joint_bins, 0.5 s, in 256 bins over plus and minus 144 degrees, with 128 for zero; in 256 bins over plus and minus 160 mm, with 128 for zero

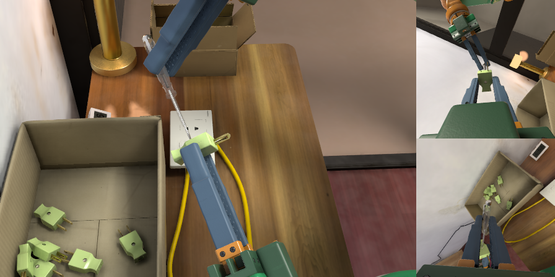R joints 95 47 -51 105 83 -98 -69, 442 -143 304, 56 26 -79, -63 -48 -61, 12. L joints 15 -2 -4 103 95 -62 -131, 411 -45 262, 32 -89 31, -33 -41 -85, 25. Torso joints 415. Camera 423 257 642, -4 -66 -75, -100 5 1

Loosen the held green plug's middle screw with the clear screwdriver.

128 128 128 128 128 128 128 1 128 130 126 128 130 130 184 0 128
